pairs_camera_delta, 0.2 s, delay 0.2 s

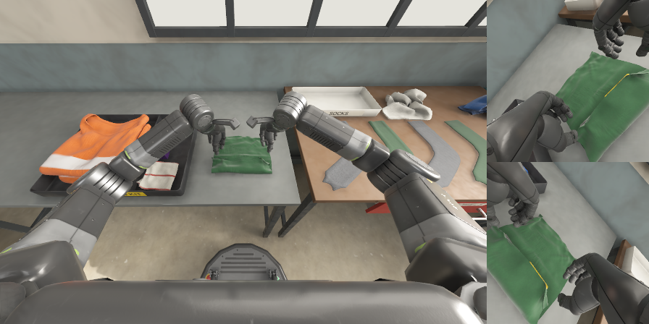R 93 -62 639, 5 73 68, -26 -65 71, 28, tips 15 25 124, 21 69 126, 4 69 125, -12 69 122, -28 71 109. L -98 -52 643, -6 75 66, -23 63 -74, 24, tips 15 -27 124, 21 -66 125, 4 -66 125, -13 -67 122, -28 -68 110. Base. Head 0 52. Camera 562, 0 -58 -82

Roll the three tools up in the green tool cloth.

R: position x=+0 y=-3 z=+7 rotation rx=-0.5 ry=+0.0 rz=+0.0 grip=+1 thumb thumb_x=+0 thumb_y=+0 thumb_z=+0 index index_x=+0 index_y=+0 index_z=+0 middle middle_x=+0 middle_y=+0 middle_z=+1 ring ring_x=+0 ring_y=+0 ring_z=+0 little little_x=+0 little_y=+0 little_z=+0 | L: position x=+0 y=-3 z=+7 rotation rx=-0.5 ry=+0.0 rz=+0.0 grip=+1 thumb thumb_x=+0 thumb_y=+1 thumb_z=+0 index index_x=+0 index_y=+0 index_z=+0 middle middle_x=+0 middle_y=+0 middle_z=+0 ring ring_x=+0 ring_y=-1 ring_z=+1 little little_x=+0 little_y=+0 little_z=+0 | base forward=+40 left=+0 turn_left=+0.2
